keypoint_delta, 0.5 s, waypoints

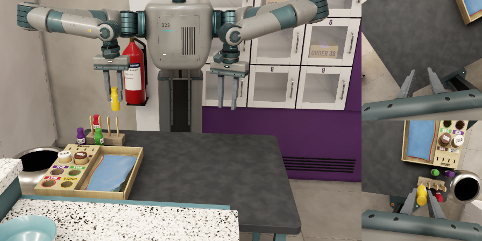R -260 532 1394, 0 100 0, -100 0 10, 32. L 168 532 1311, -1 100 -1, -90 0 44, 38. Base. Camera 731, 0 41 91, 100 1 0

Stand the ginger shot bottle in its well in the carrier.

R437528299495500499504500499 L500500500 B500500500
